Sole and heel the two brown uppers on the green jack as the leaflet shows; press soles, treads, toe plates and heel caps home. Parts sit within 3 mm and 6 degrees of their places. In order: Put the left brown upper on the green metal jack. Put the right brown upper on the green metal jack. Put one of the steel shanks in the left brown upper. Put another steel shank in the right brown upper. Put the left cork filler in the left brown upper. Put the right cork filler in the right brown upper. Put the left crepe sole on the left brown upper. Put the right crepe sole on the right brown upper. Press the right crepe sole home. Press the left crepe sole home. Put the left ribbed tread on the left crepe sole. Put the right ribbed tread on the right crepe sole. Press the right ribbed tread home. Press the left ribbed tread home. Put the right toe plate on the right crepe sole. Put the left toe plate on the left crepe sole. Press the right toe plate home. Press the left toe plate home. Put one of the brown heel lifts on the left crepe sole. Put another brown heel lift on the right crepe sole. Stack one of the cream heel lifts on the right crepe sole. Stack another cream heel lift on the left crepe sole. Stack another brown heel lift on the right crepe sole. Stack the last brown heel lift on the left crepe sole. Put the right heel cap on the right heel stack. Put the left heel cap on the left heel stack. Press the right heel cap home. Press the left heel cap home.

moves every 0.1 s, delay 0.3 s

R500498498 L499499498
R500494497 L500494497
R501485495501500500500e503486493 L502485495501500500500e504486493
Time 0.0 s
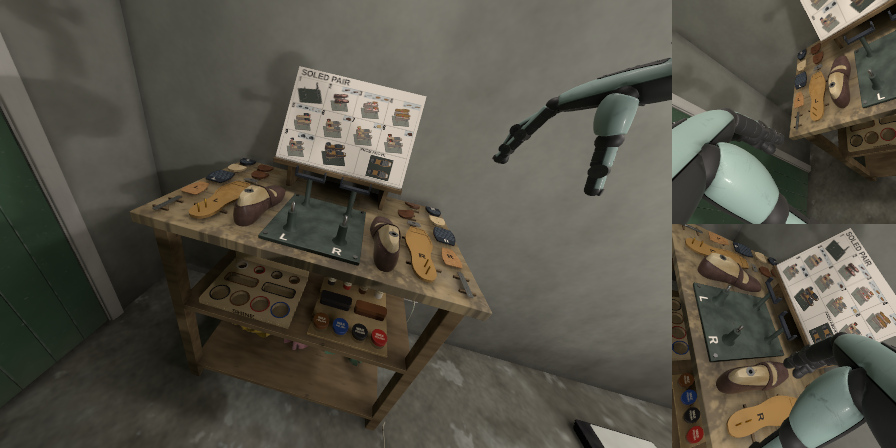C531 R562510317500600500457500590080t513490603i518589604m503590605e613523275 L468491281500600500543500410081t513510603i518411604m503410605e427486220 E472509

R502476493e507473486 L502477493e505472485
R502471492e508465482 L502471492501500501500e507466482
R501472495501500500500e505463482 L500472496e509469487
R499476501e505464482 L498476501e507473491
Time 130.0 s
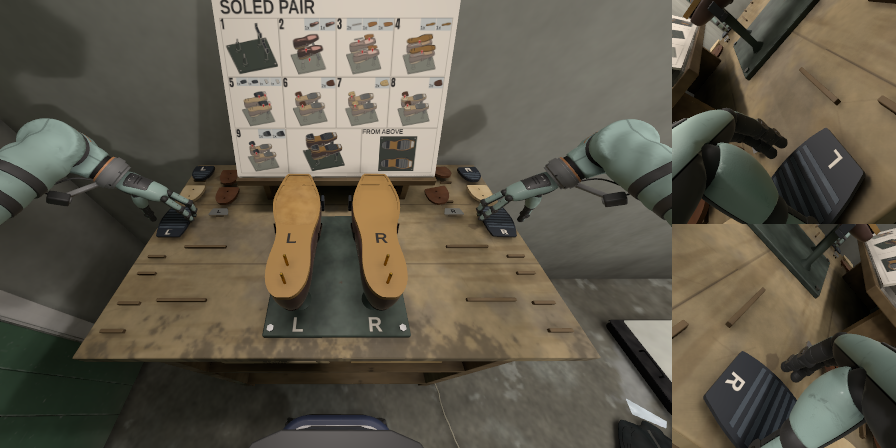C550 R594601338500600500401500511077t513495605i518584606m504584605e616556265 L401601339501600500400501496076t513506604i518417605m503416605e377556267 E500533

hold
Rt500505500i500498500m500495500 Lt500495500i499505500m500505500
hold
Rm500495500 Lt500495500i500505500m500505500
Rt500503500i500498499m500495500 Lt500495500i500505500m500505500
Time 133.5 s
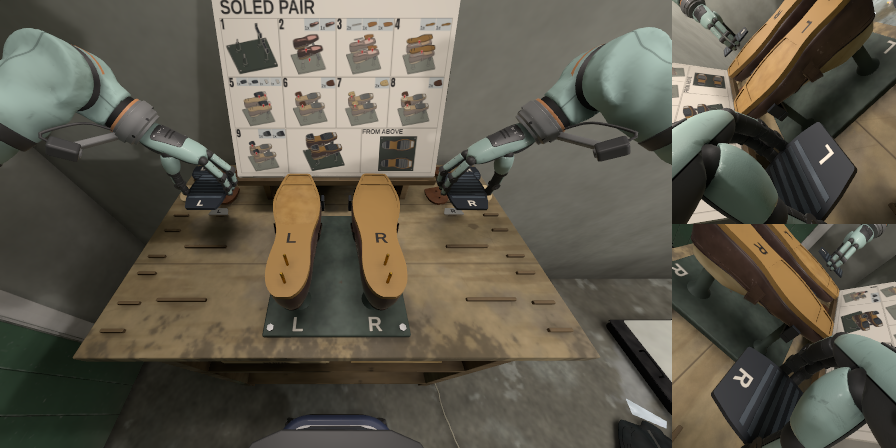C550 R554569327500600500400500509064t513501605i518578606m503578605e614543268 L441569328500600501400500495064t513500605i518423605m503423605e379542270 E500533

R452488487 L549489488500500499500
R453494488 L546495488
R458503490 L541503490t500485500
R470509493500499501500t499513500i499492500 L530510493
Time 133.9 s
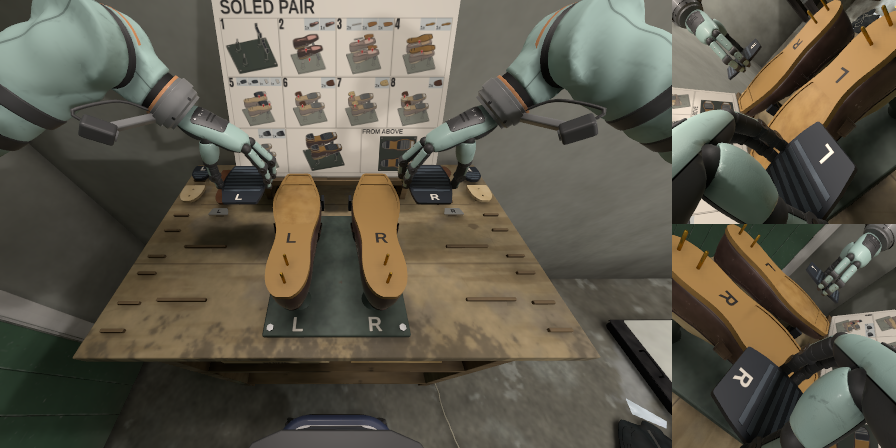C550 R533561322500600500400500508064t514501605i518578606m503578605e607539276 L462561323500600501400500494064t514500605i518423605m503423605e386537277 E500533

R485513496 L515514496500499499500
R495511498 L504511497
R499504498 L500504498
hold
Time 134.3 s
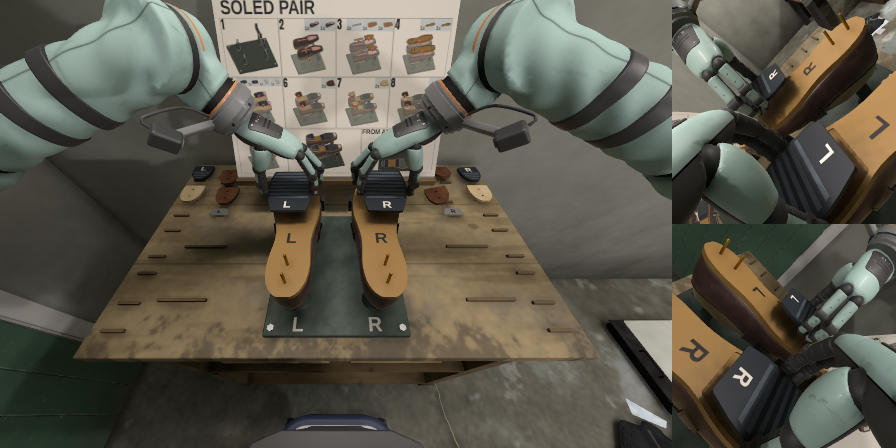C550 R515562318500600500400500507064t514501605i518578606m503578605e598540283 L479562319500600500400500494064t513499605i518423605m503423605e395537284 E500533

R501499499
hold
R500500499 L500500500501501500500
R500503499 L499501500501502500500
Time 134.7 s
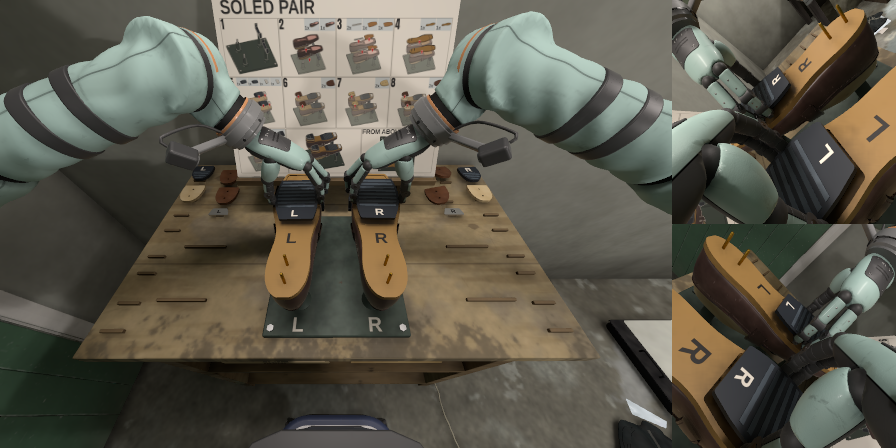C550 R514565318499600500400499507064t513501605i517578606m503578605e598541283 L481566318501600500400501493064t513499605i518423605m503423605e395539284 E500533

R500504499501500499500 L499501499501502500500
Lt499486500
L500499499
hold
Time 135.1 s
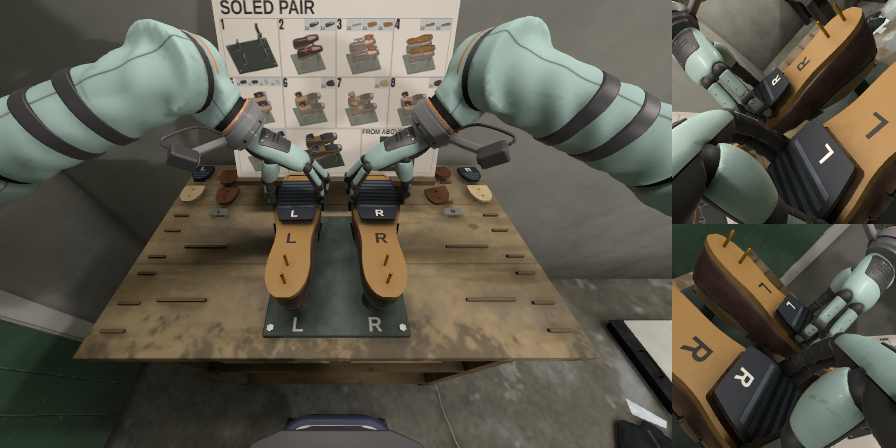C550 R514566318499600500400499507064t513501605i517578606m503578605e598542283 L480566319501600501400501495064t513499605i518423605m503423605e395540284 E500533

hold
R500499499500499500500
R499499499
hold
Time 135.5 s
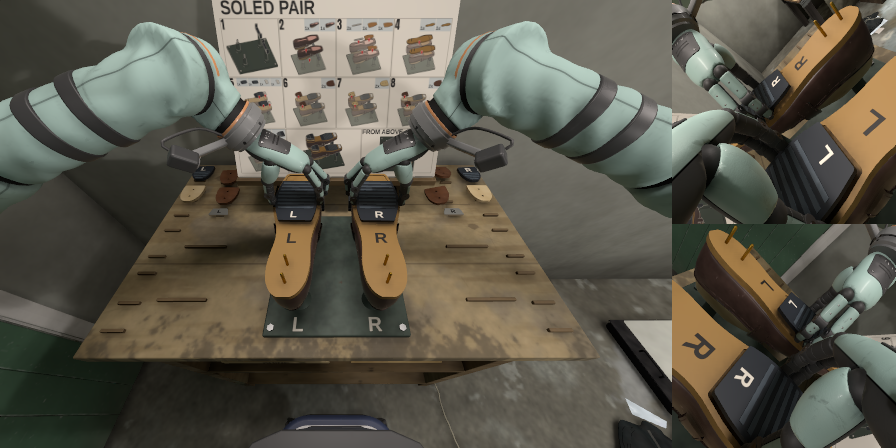C550 R514567318500600501400500507064t513501605i517578606m503578605e598542283 L480567319501600502400501495064t512500605i518423605m504423605e395540285 E500533

R500499499499500499500
hold
R500499499500500500500
hold
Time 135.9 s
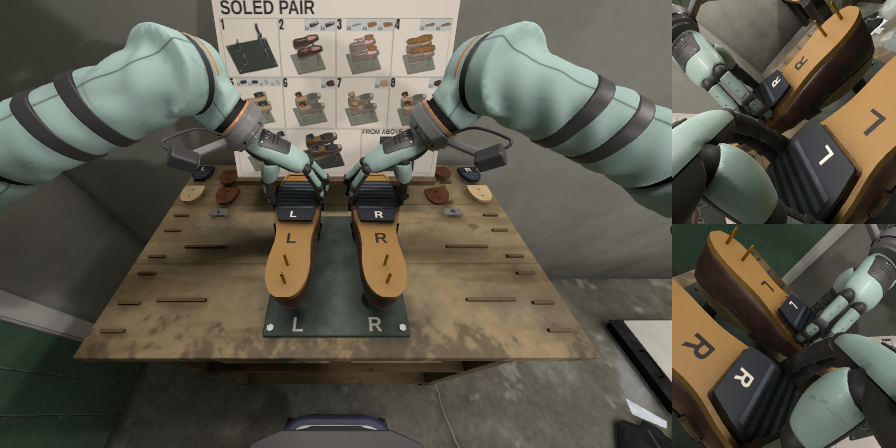C550 R514567318500600501400500506064t513501605i517578606m503578605e597542283 L480567319501600502400501495064t512500605i518423605m504423605e395540285 E500533

R500500499t500509501i500494501m500497500 Lt501489501i500507501m499503500
Rt500503500i500498500m500499500 Lt500496500i500502500m500501500
Rt500499500i500501500m500501500 Lt500501500i500499500m500499500
Rt500499500m500502500 Lt500501500i500499500
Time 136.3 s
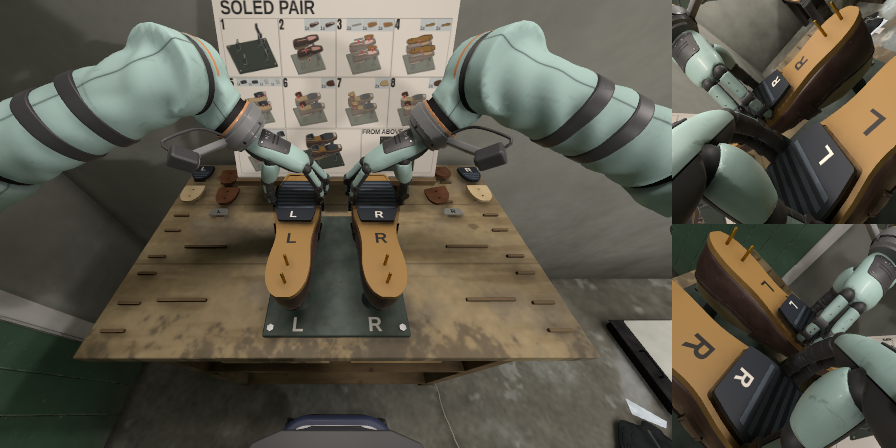C550 R514567318500600500400500506064t513501605i517578606m503578605e597542284 L480567319501600502400501495064t512500605i518423605m504423605e395540285 E500533

Rt500499500i500502500m500503500 Lt500502500i500498500m500498500
Rt500498500i500503500m500504500 Lt500502500i500498500m500497500
Rt500496500i500504500m500506500 Lt500505500i500495500m500494500
Rt500497500 Lt500503500
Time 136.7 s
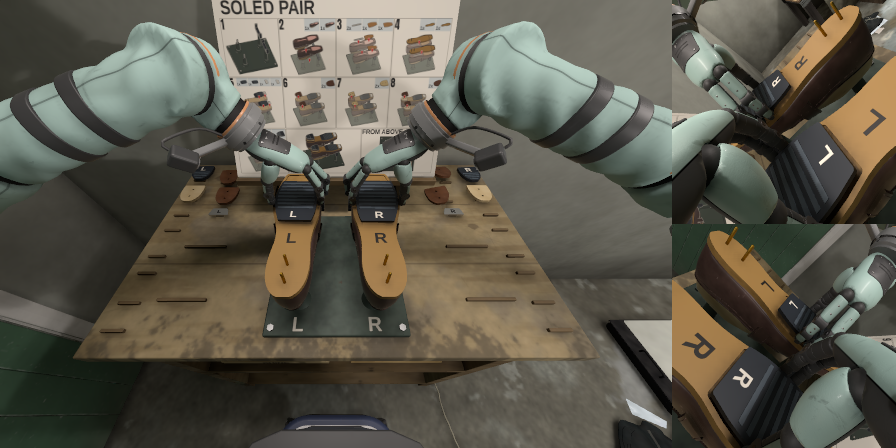C550 R514567318500600500400500506067t513499605i517579605m503578605e597543284 L480567319501600502400501495068t512502604i518421605m503421605e395540285 E500533

hold
Ri500501500 Lt501500500
hold
Rt500499500
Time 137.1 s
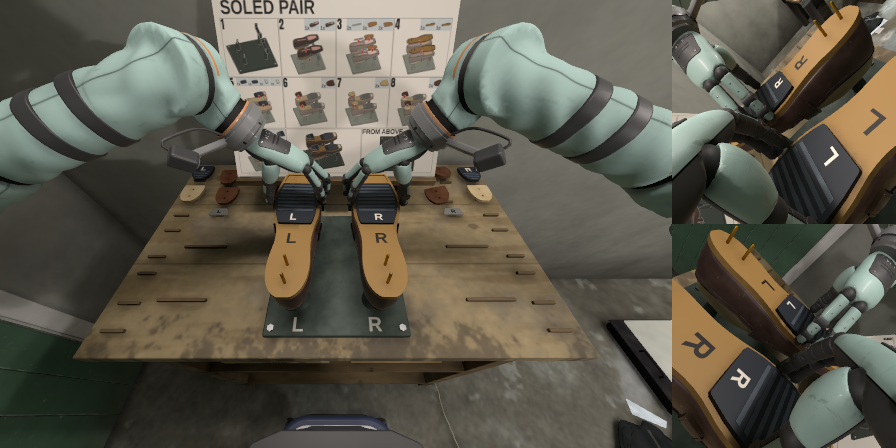C550 R514567318500600500400500506075t513495605i518583605m503583605e597543283 L480567319501600502400501495077t512506604i518417605m503416605e395540284 E500533

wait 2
R500497499 L500498499
R500492499 L500493499
R500488498 L500488498
R500491498 L500491498
hold
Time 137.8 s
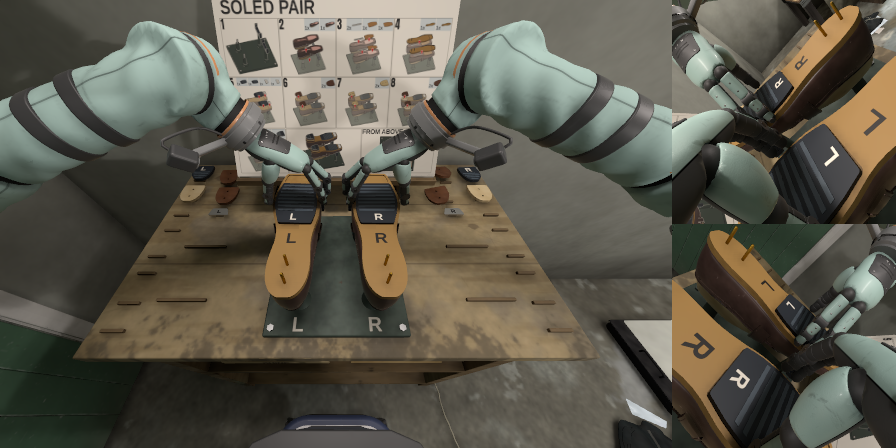C550 R514566318500600500400500506078t513494605i518584605m503584605e597542283 L480566319501600502400501495078t513506604i518416605m503415605e395540284 E500533

hold
hold
L500498499
Rt500505500i500495500m500494500 Lt500494500i500506500m500505500
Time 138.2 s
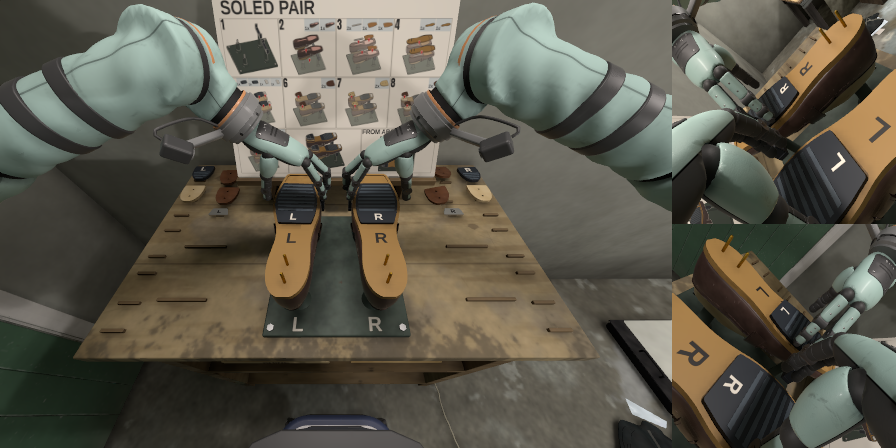C550 R514564318500600500400500506078t513494605i518584605m503584605e597541284 L480564319501600502400501495078t513506604i518416605m503415605e396539285 E500533

Rt500511500i500489500m500488500 Lt500488500i500511500m500511500
Rt500511500i500489500m500487501 Lt500488500i500511500m500512500
Rt500510500i500490500m500488501 Lt500489500i500511500m500512500
Rt500509500i500496500m500495500 Lt500496500i500503500m500502500
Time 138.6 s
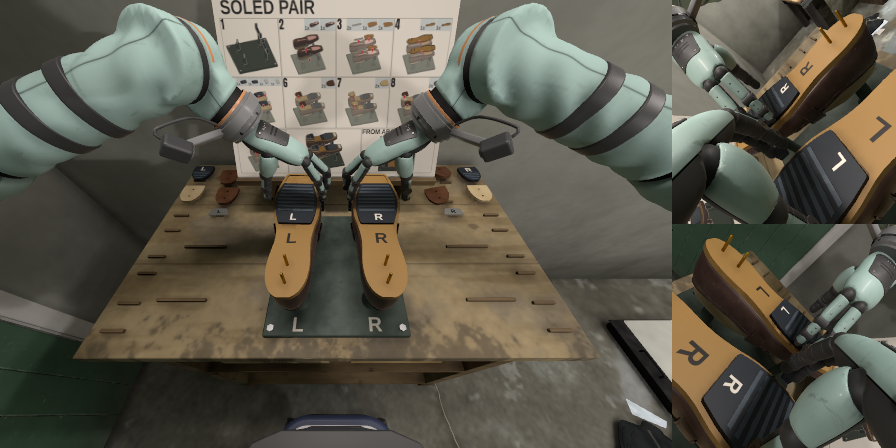C550 R514564318500600500400500506072t513496605i518581606m503582605e597541284 L480564319501600502400501495072t513503605i518419606m503418605e396539284 E500533

Rt500504500i500496500m500495500 Lt501479498i499514499m500507499
Rt500503500i500496500 Lt500496500i500503500m500504500
Rt500499500i500500499m500499500 Lt501487498i500509499m500507499
Rt500511498i500493499m500496499 Lt499506500i500497500m500501500
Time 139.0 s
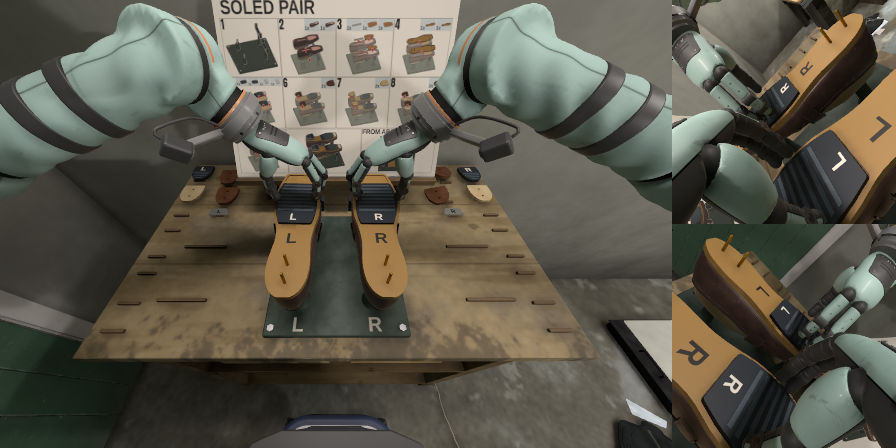C550 R514564318500600500400500506048t513509605i517571606m503569605e597541284 L480564319501600502400501495050t513491605i518430606m503429605e396539284 E500533

Rt500501500i500498500m500500499
Rt500507499i500494500m500497499
Rt500497500i500501500m500501500
hold
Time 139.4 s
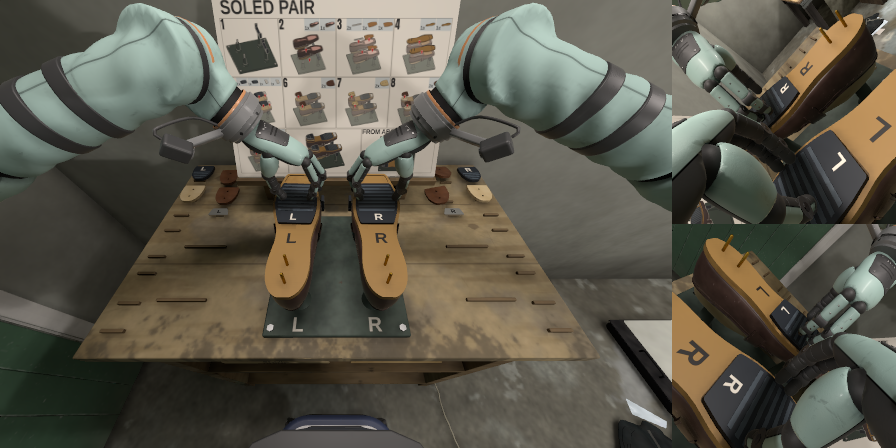C550 R514564318500600500400500506040t513514604i517566605m503566605e597541284 L480564319501600502400501495035t513483604i518436605m503434605e396539284 E500533

hold
hold
hold
hold
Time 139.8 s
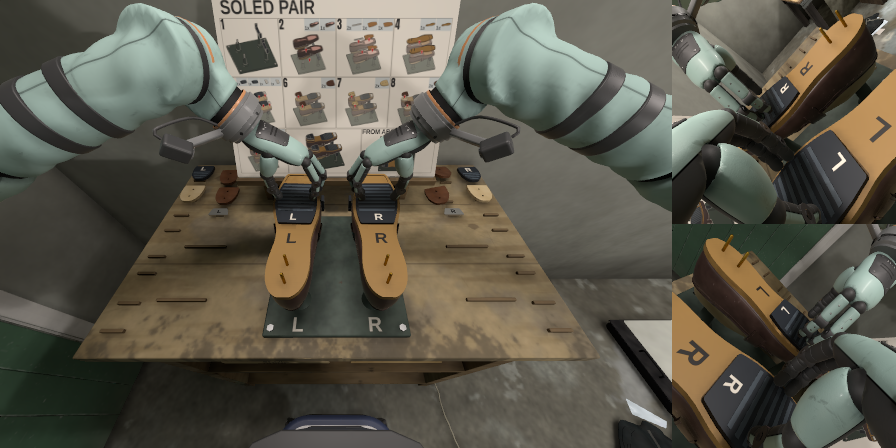C550 R514564318500600500400500506040t513513604i517566605m503566605e597541284 L480564319501600502400501495042t512488604i518434605m503433605e396539284 E500533

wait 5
R500501499 L500500499500501501500
R500505499500499500500 L499504499499503501500
R500508499 L499507499499503500500
R500508499 L500509498
R500510499m500501501 L500510498
R500514500500499499500i501501501 L500514499
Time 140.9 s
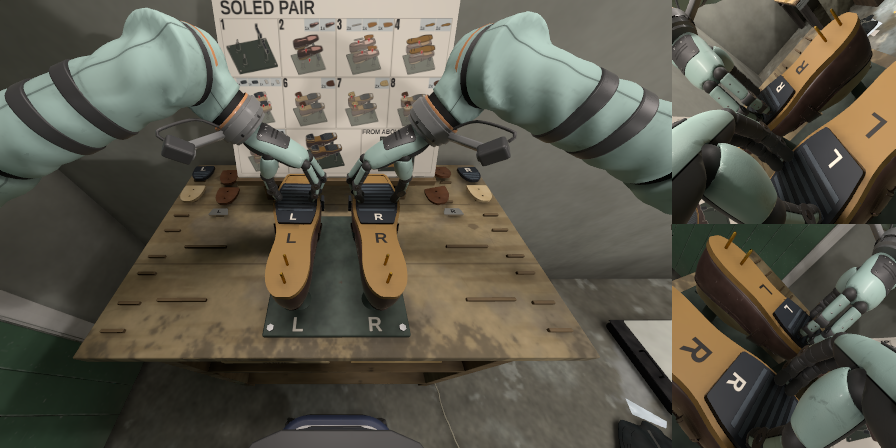C550 R514566318500600500400500505041t513512604i517566605m503566605e597542284 L480565319500600501400500498042t512488604i518434605m503433605e396539285 E500533

R500515501t501500501 L500516501t503500501
R500515501m501502501 L499516502t504499501
Rt502501501 Lt505499501i502499501
Rt503501501i502502501 Lt506499501
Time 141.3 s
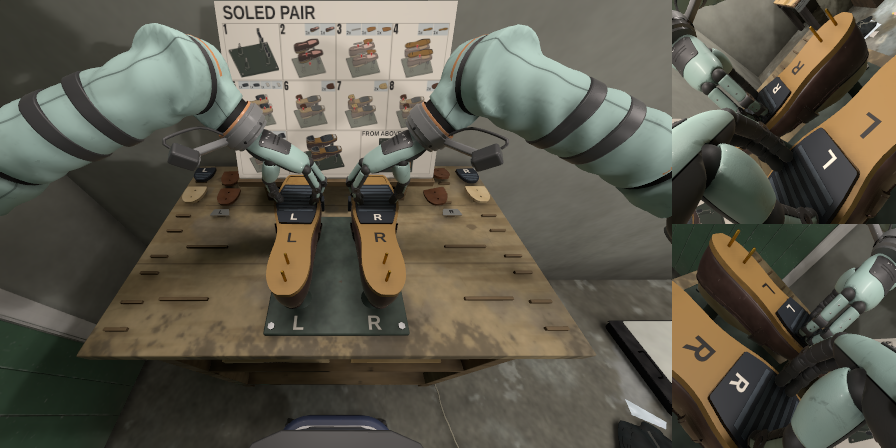C549 R514567320500600501400500505041t511511604i517566605m503565605e597544286 L480567320501600501400501498043t509489604i517434605m503433605e396541287 E500533

Rm500503501 Lt506498501
Rt504501501i502503501 Lt506498501i502498501
R501510501 L499511501t506498501
R501501501t504502501 L499501501t507498501
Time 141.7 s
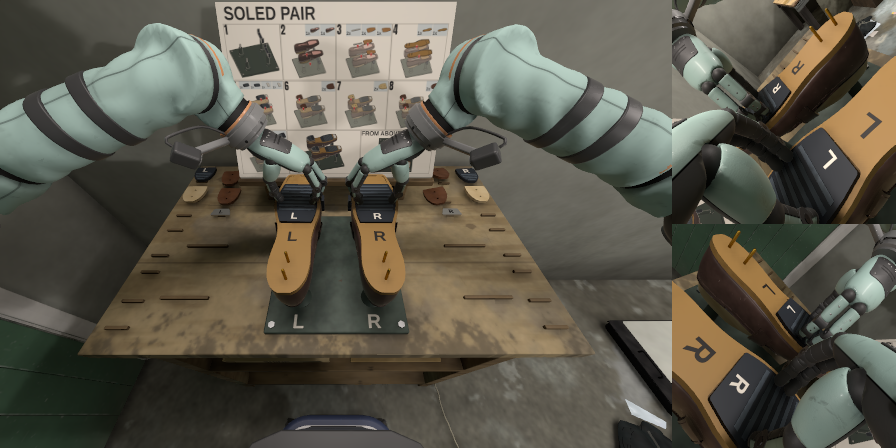C549 R513567320500600501400500505042t511511604i517565605m504566605e596544287 L480567321500600501400500498043t510489604i517434605m503433605e396542288 E500533

R500492501 L499492500t507498501
R500484500t504501500 L500485499500500500500
R500482497t500500499i499500500 L500483496t499500500
Rt498499499i499499499m500499499 L500489495t496501500i499501500
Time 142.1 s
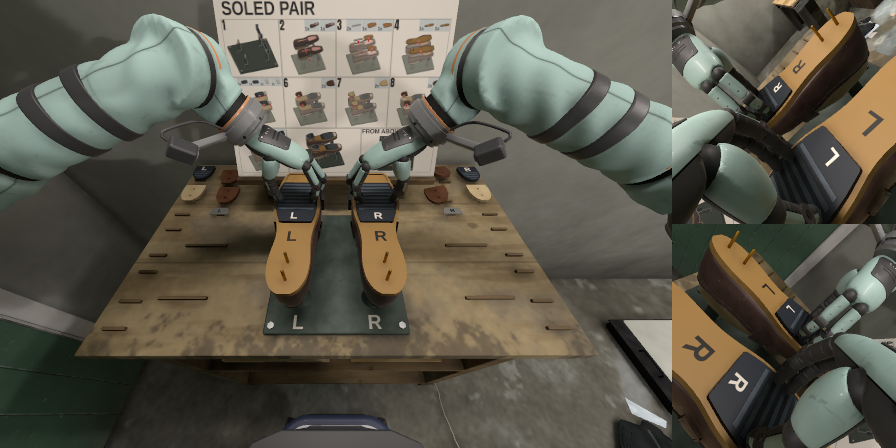C550 R514566319501600500400501504042t513512605i519567606m504567605e596542285 L480565319500600500400500499042t514488605i519433605m503433605e396540286 E500533

L500496497
Ri499499500
R500500500m500499500
hold
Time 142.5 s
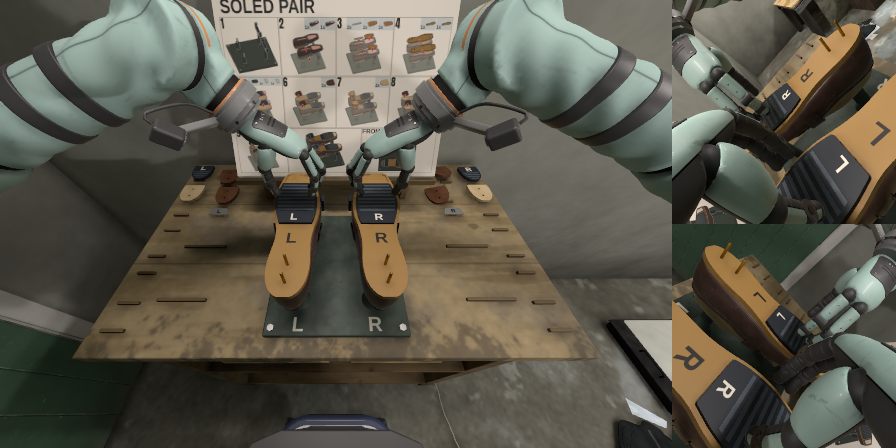C550 R514561318501600500400501505042t514513604i518567605m504568605e596539284 L480561318500600501400500499042t515487605i519432606m503433605e397537285 E500533

hold
hold
L500500499
hold
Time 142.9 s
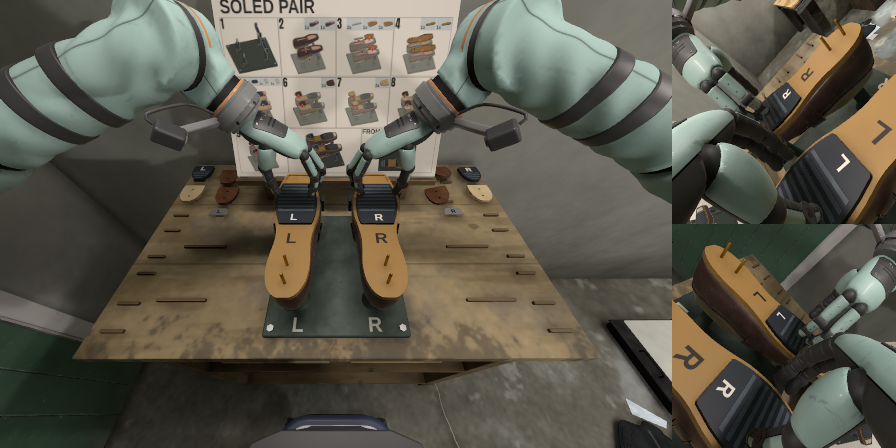C550 R514561318501600500400501505042t513512604i518567606m504567605e596539284 L480561318500600500400500499042t513488605i518433606m503433605e397537285 E500533

R500500500
hold
hold
Rt500497500i500503500m500496499
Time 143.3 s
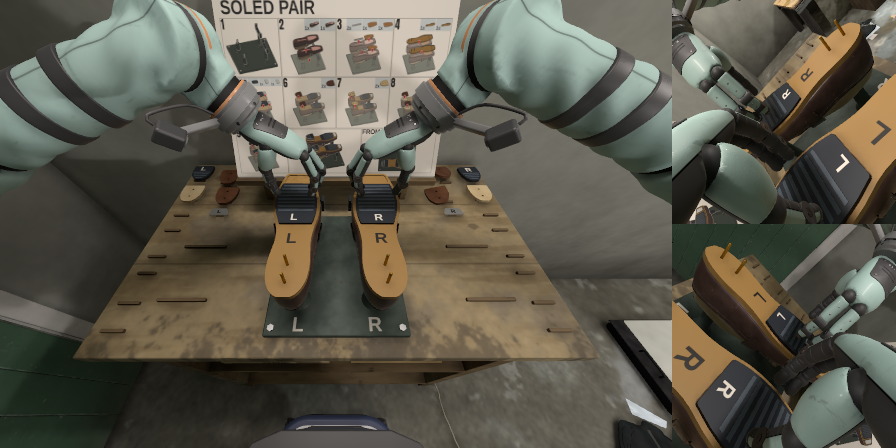C550 R514561318501600500400501505042t513512604i518567606m504567605e596539284 L480561319500600500400500499042t513488605i518433606m503433605e397537285 E500533

Rt499491501i498511501m500485491
Rt500483500i497518499m501474476
Rt500481499i496518498m501475464
Rt501485498i497512497m502486469
Rt500492498m501495480
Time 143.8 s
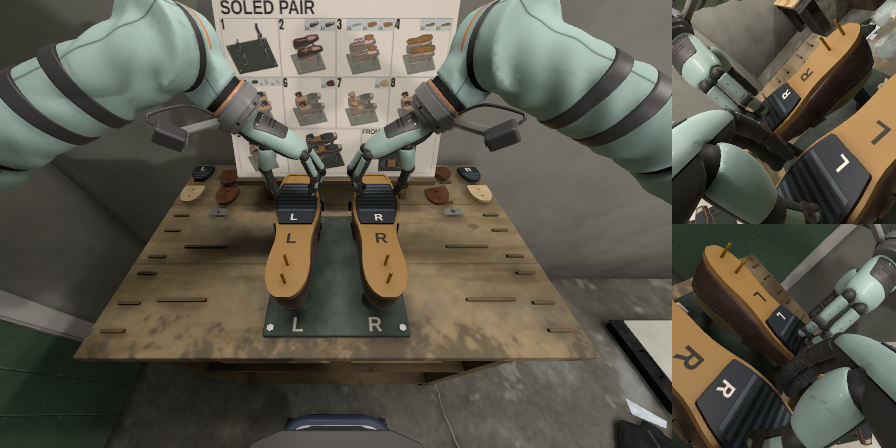C550 R514561318501600500400501505044t513510605i517570606m504562603e596539284 L480561319500600500400500499042t513488605i518433606m503433605e397538285 E500533

Rm500499492
Rm500499496
Rt500499500
R500498499500501500500t500507501i499494501 L500500499
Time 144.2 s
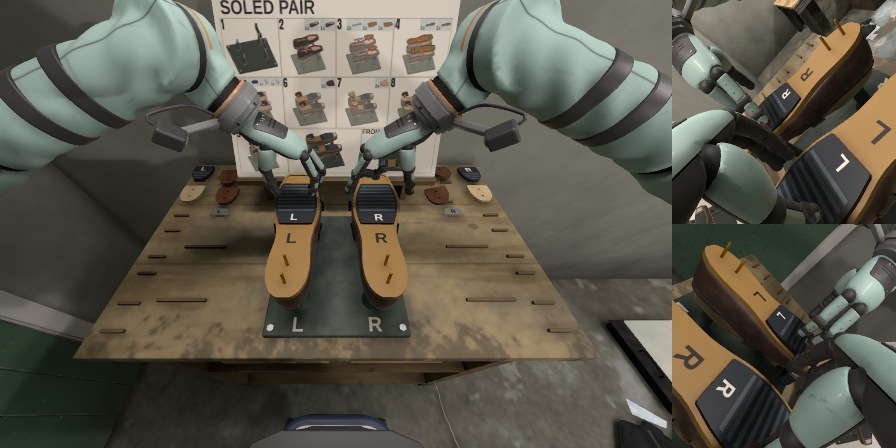C550 R514561318501600500400501505059t513491604i513588604m505537566e596539284 L480561319500600500400500499042t513488605i518433606m503433605e397538285 E500533

R501491499500503500500t500511498i499487495 L500505499500499500500
R505485500500506500500t500515493i500483489 L500510498500498500500
R514486502500510500500t500513487i500486487 L500511498
R523492505500514500500t500511488i501490491 L500510499
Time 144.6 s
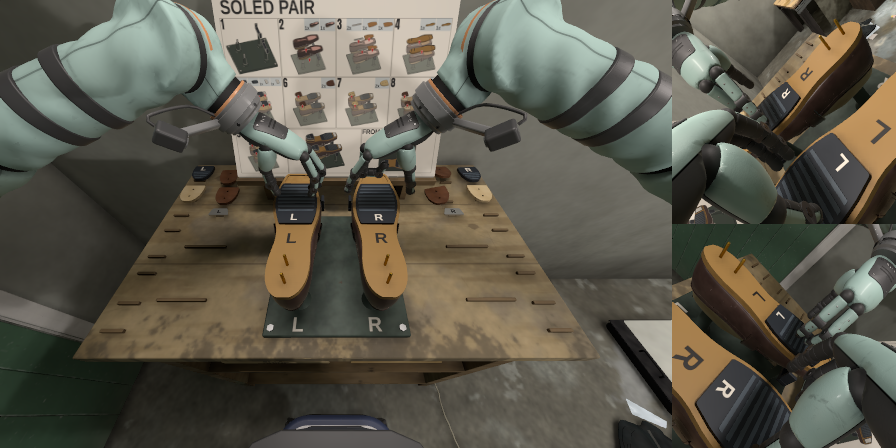C550 R514561318501600500400501506056t513493604i513586604m505537562e596539284 L480562319500600500400500498042t513488605i518433606m503433605e397538285 E500533

R529500507500516500500t501511493i501490497 L501510499
R532506508500517500500t500510497i500497499 L501513499
R533509508500517500500t500504499i500495500 L500517500
R532511508500517500500t500503499 L499520500t501499499
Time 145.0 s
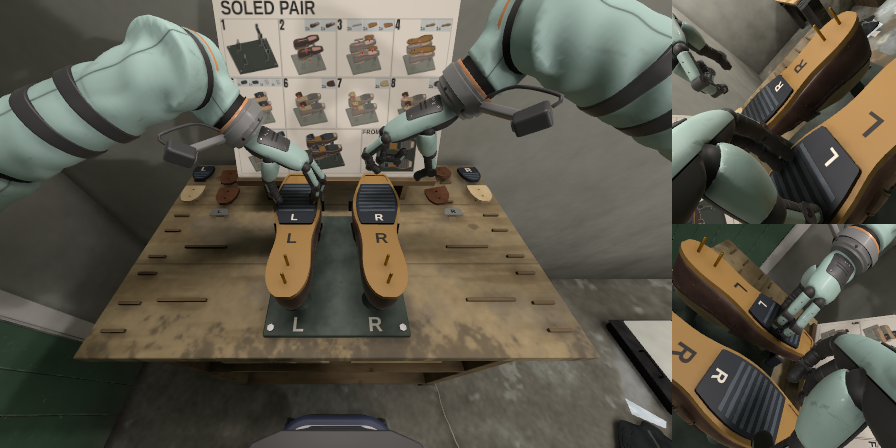C550 R521556320501600500403501523030t513509592i513567592m505537562e601536280 L480566319500600500400500497042t513488605i518433606m503433605e396540285 E500533

R531511509500517500500e518499480
R488495499500494500500i500499500e491499509 L499500502500500500500i501497501
Rt500499500e484502518 Li501496501m500499501
Rt500499500i500497499m500500499 Lt501498501i501497500
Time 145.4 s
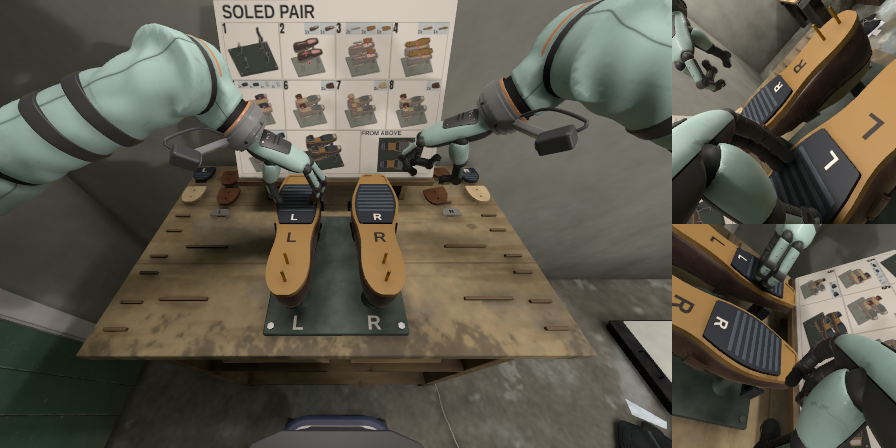C550 R535561324500600500412500547020t513516590i514561592m505537562e610537273 L480567320500600501400500496044t511490604i517435605m503433605e395541287 E500533

Rt500501500m500500497 Lt500499501
R501497497 Li500501500
Rm500500497 L500500498t500501501
R499497500i500502501m500500502 L500499499
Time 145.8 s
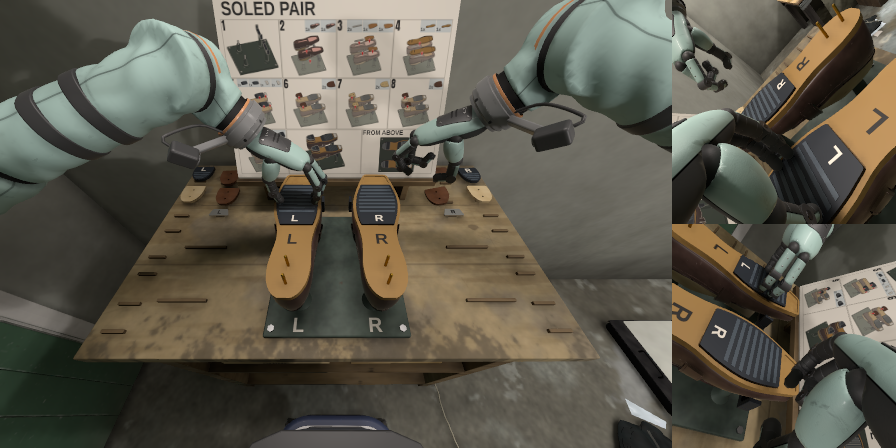C550 R531560323500600500408500540019t513516590i514560591m505537562e609537273 L480566319501600501400501496044t513488604i518431605m503432605e396541285 E500533

R499489499500502500500m500500503 L500495499
R503485500500505500500 L499492499t501500500i499501500
R513490504500510500500 L499490498
R523500507500515500500 L500491498
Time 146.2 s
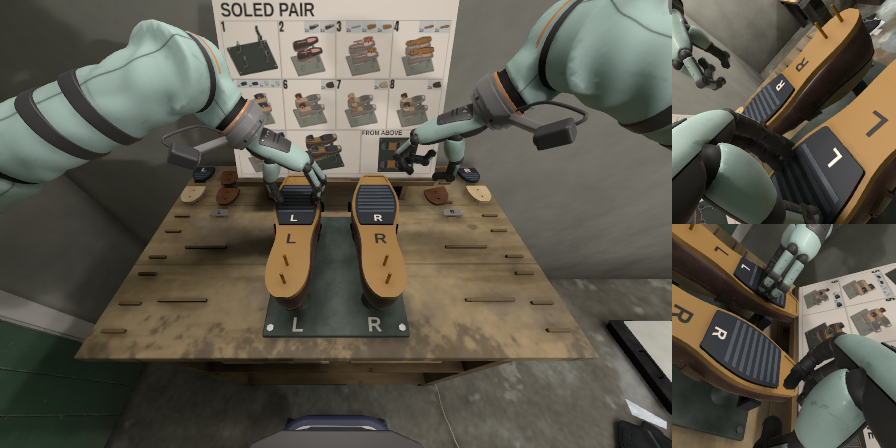C550 R531559323500600500408500540017t513518590i514559591m505536560e608536273 L480566319500600501400500496044t512489605i518432606m503433605e396540285 E500533

R528511509500517500500 L501494499
R530519510500518500500
R530522510500519500500
R530521510500518500500
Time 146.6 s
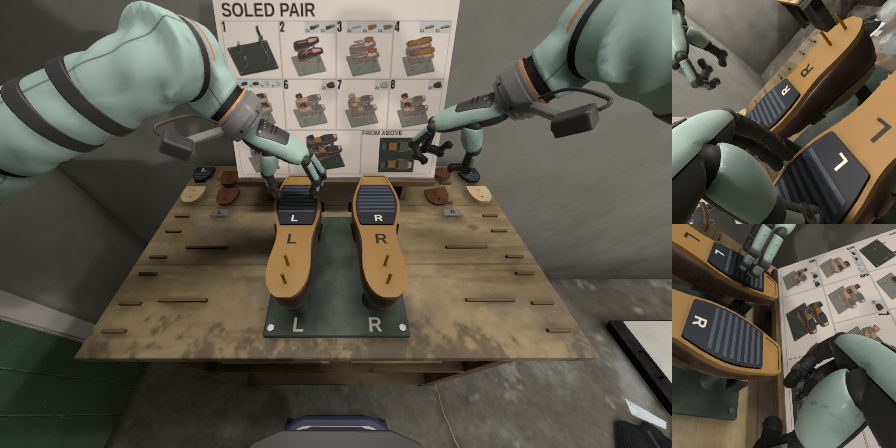C550 R538557325500600500417500556018t513518590i514560592m505537562e611534270 L480563319500600501400500496043t513488605i517433605m503432606e396539285 E500533

R530520510500518499500
R529521512500519499500
R527521514500518500500
R525522517501518500500
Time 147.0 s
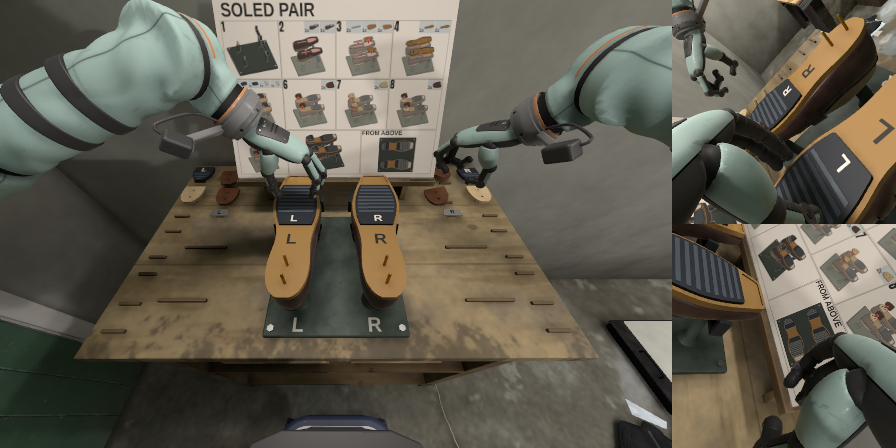C550 R551567330499600500435500576018t513518590i514560592m505537562e617536262 L480563319500600501400500496043t513488605i517433605m503432606e396539285 E500533

R521524520501518499500
R516524521500518499500
R511525520500517499500 L499499499
R507523516501515500500
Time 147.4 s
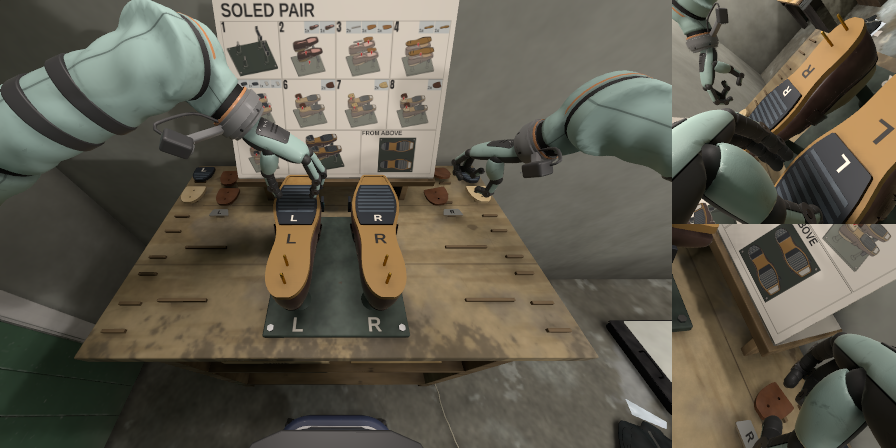C550 R563577338499600500459500591018t513518590i514560592m505537562e619538258 L480563319500600501400500496043t513488605i517433605m503432606e396539285 E500533

R504518510501512500500
R501512505501508499500
R499505501
hold
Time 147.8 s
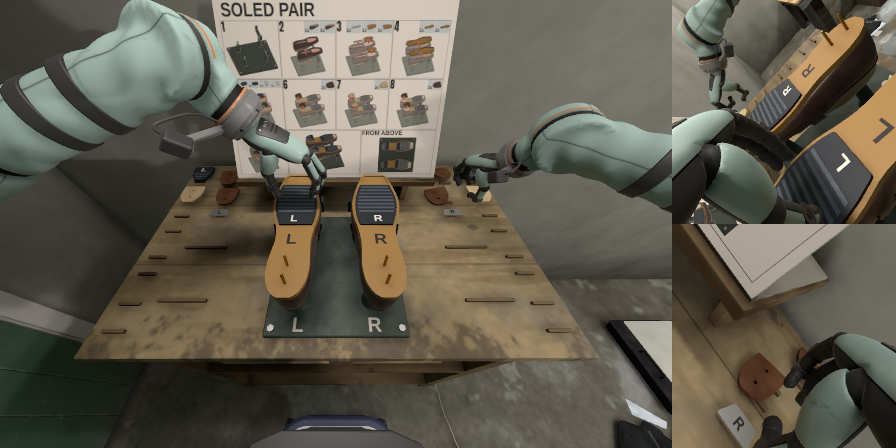C550 R568588345499600499482500598018t513518590i514560592m505537562e618542262 L480563319500600501400500496043t513488605i517433605m503432606e396539285 E500533

R499498499500500500500
hold
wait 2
L499498499
R499498499
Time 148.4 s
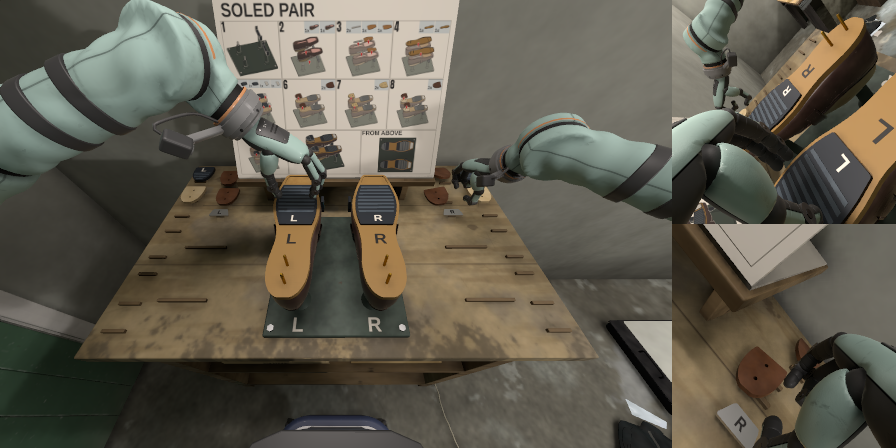C550 R568590347500600500487500599018t513518590i514560592m505537562e617544264 L480563319500600501400500496043t513488605i517433605m503432606e396539285 E500533

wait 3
Lt500502500i500498500m500502499
Lt500507500i499492501m500513493
Lt500515500i497484500m501527478
Lt500519499i496482499m502526467
Lt500516498i496486497m502518465
Li498493498
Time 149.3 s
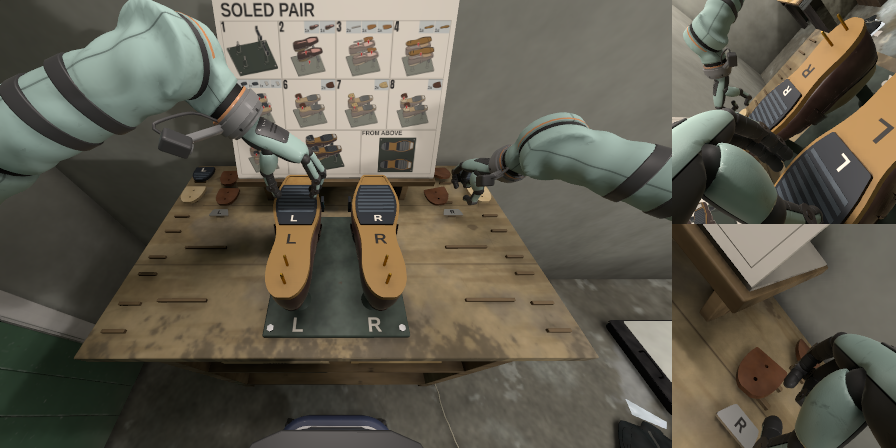C550 R568590347500600500487500599018t513518590i514560592m505537562e617544264 L480563319500600501400500496044t513490605i517430606m503436604e396539285 E500533

Lm500502490
Lm500500496
hold
Lm500500499
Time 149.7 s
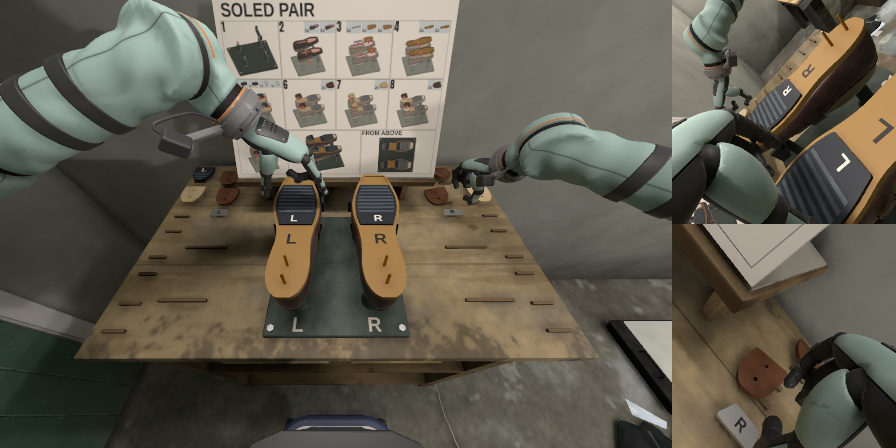C550 R568590347500600500487500599018t513518590i514560592m505537562e617544264 L480563319500600501400500496059t513509604i513412604m505463566e396539285 E500533

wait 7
R500506498 L499491499500497500500t500493501i500508501
R500514497 L496484499500494500500t500489498i500513494
R501519497 L488484501500490500500t500486493i500515490
R501520498 L479489504500486500500t500487488i500512487
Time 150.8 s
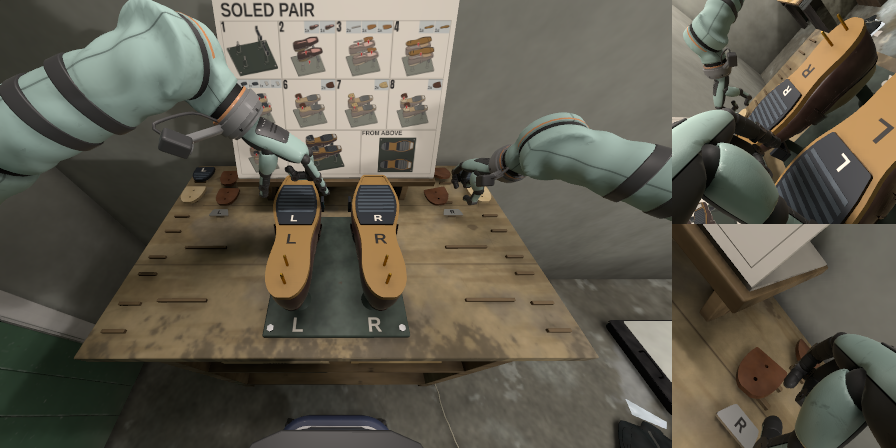C550 R568591347500600500487500599018t513518590i514560592m505537562e617544264 L480563319500600501400500496060t513510603i513411604m505463562e396539285 E500533

R500518498 L473496506500483500500t500490488i500510491
R499515499 L470502506500482500500t501489492i501510496
R499513499e498505503 L470506506500483500500t500492498i500503500
R499511499 L471508506500483500500t500493498i501506498m500500499
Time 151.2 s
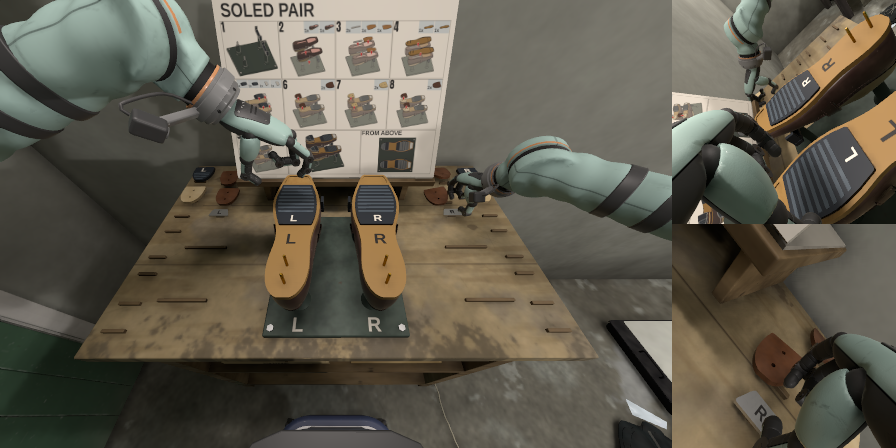C550 R569600346500600500487500599018t513518590i514560592m505537562e617547264 L474557321500600501402500478034t513493596i513430594m505463562e392535282 E500533

R500506499 L471508505500483500500t500499500i500502500m501500500
L471508505500483500500t500498499i500503500m500500501
Ri499501500 L471508506500482500500m500500501
L472509507500482500500t500498500i500501500
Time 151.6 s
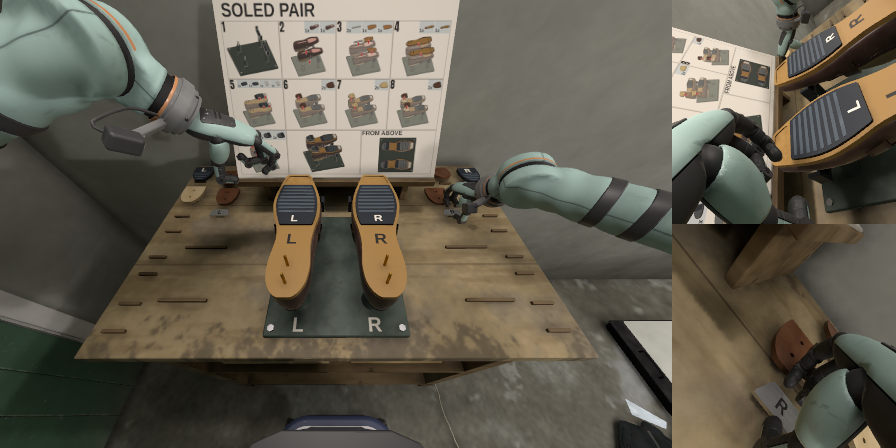C550 R569606346500600500487500599018t513518590i514560592m505537562e617550264 L461561324500600501412501453021t513484591i514438591m505463562e383534273 E500533

L472509508500483501500t501491498i502511496m500500498
Ri500501500 L473511508500483501500t501499500i500500499m500500499
L474512509500483500500i500498500
L475512511500482500500m500500501
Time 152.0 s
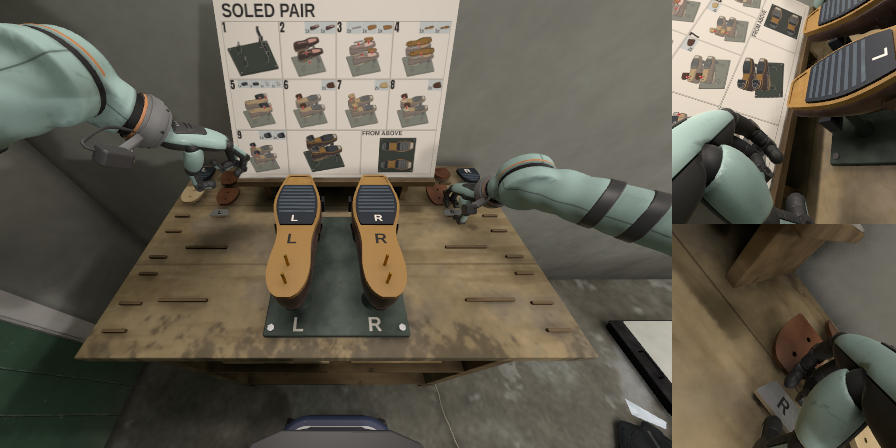C550 R569606346500600500487500599018t513518590i514560591m505537562e617550264 L448565328500600501428501431019t513483591i514439592m505463563e377534265 E500533

L477514513500482501500
L479516514500483501500i500499501
L482516515500483500500
L484517517500482500500
